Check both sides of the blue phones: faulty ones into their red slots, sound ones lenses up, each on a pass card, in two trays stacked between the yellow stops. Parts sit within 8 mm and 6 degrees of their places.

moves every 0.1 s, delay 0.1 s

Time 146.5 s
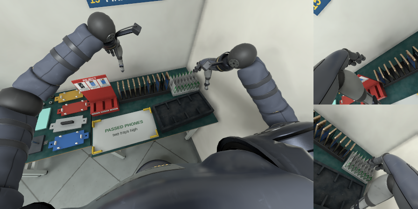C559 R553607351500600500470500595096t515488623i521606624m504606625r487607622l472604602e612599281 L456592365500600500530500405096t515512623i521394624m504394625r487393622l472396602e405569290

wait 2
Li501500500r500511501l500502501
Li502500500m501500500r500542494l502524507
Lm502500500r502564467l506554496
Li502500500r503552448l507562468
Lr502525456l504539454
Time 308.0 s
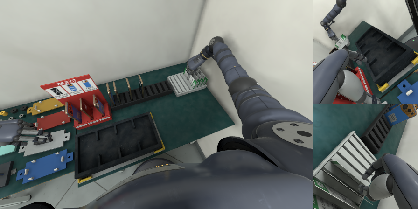C559 R559645400509594532409521465005t515532625i516561625m506544574r490540566l479539560e581589320 L381616277516598506403517482090t515506624i524400625m506401625r490460566l478461560e364552200

R499514501t500506500
R500510500t500506500i500495500
Rt500506500i501495500
R500501500t500505500i501495500
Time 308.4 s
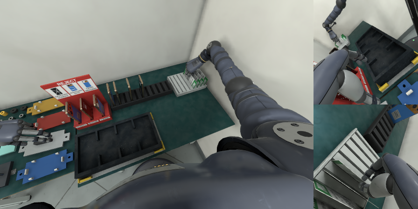C559 R559650401510595531408521466000t515539625i516556626m506544574r490540566l479539560e579589321 L381616277516598506403517482090t515506624i524400625m506401625r490460566l478461560e364552200

Rt500504500i501495500
R500500500t500504499i500497499l500500499
Rt500508497i501493497m500500498r500500498l500500498
Rt501512495i502489495m500500497r500500497l500500497
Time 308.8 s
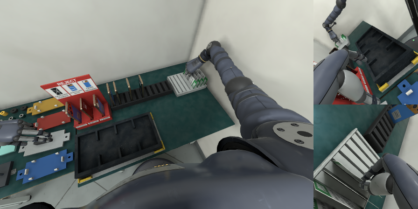C559 R559649401510595531408521466000t515540625i516553626m506544574r490540566l479539559e579589321 L381616277516598506403517482090t515506624i524400625m506401625r490460566l478461560e364552200

Rt501513495i502491496m500500497
Rt501514495i501493496m500500497r500500497l501500497
R500498500t501513495m500500497r500500497
R500495500t501513495m500500497l501501498
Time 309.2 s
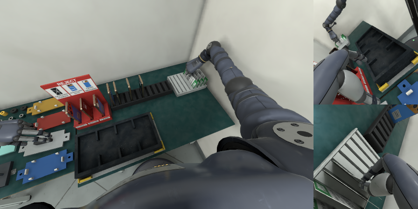C559 R559649401510595531408521466000t515542624i516553626m506544570r490540562l479539556e579589321 L381616277516598506403517482090t515506624i524400625m506401625r490460566l478461560e364552200

R500487499t501511496i502490495m500500497r500500497l500500498
R498478498
R495473491t501509497i502488496m500500497r500500497l500500498
R491471481
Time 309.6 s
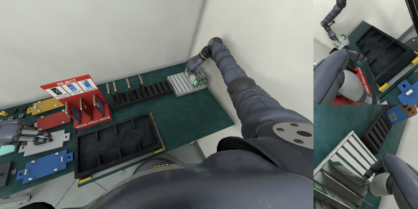C559 R558643400510595531408521466000t515543624i516554625m506544567r491540559l479540554e581589320 L381616277516598506403517482090t515506624i524400625m506401625r490460566l478461560e364552200

R487474469
R484480457i502489496m500501497r499501499l500501498
R481484449500500500500
R479486444
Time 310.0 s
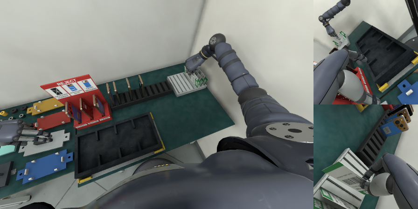C559 R551632382510594532408521466000t515543624i517553625m506545563r490541557l479541551e594595308 L381616277517598506403517482090t515506624i524400625m506401625r490460566l478461560e364552200

R477487442r500501499l500501499
R474488441
R470490444
R465494447r500502499
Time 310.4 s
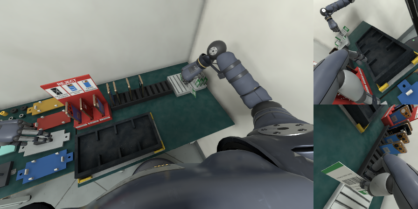C559 R540626358510594532409522466000t515543624i517553625m506545563r490541556l478542551e603598297 L381616277517598506403517482090t515506624i524400625m506401625r490460566l478461560e364552200

R460498450499500501500
R456500452499500502500
R455501453499500503500
R455501453498500503500
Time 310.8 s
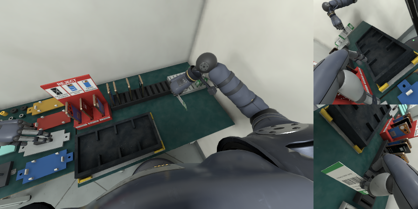C559 R522626336508595531408519466000t515543624i517553625m506545563r490543556l478542551e600604293 L381616277516598506403517482090t515506624i524400625m506401625r490460566l478461560e364552200

R456501455
R458500457499500502500
R460501458499500502500e468522497
R460502458499500502500e464524495
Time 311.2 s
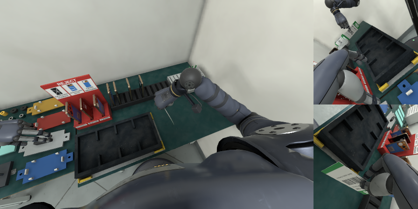C559 R504626317506595530408516466000t515543624i517553625m506545563r490543556l478542551e588612293 L381616277516598506403517482090t515506624i524400625m506401625r490460566l478461560e364552200

R462504460499500502500
R468504466
R477504475
R486503485
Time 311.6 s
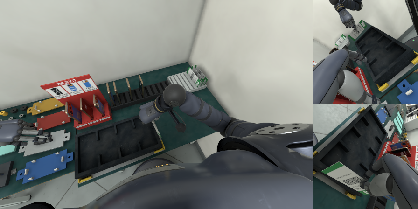C559 R490628303505596529407515466000t515543624i517553625m506545563r490543556l478542551e575619291 L381616277516598506403517482090t515506624i524400625m506401625r490460566l478461560e364552200

R494502493t503509497
hold
hold
hold
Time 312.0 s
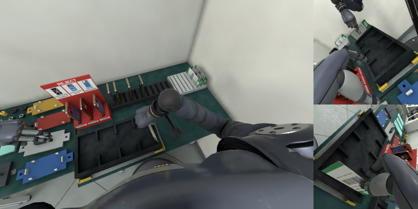C559 R489628301504596529407514466000t516543624i517553625m506545563r490543556l478542551e573620291 L381616277516598506403517482090t515506624i524400625m506401625r490460566l478461560e364552200

R501504501499503504500
R503509502499505507500
R506515502499506508500
R507518502498506508500
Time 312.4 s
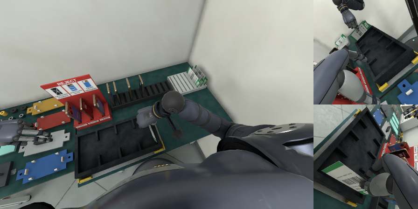C559 R490632301498596527405507471000t516543624i517553625m506545563r490543556l478542551e580621285 L381616277517598506403517482090t515506624i524400625m506401625r490460566l478461560e364552200

R506517501499504505500
R504512501500501502500t501507498i501492497
R501506501t500502499i500497499
R499502500t500499500i500501500
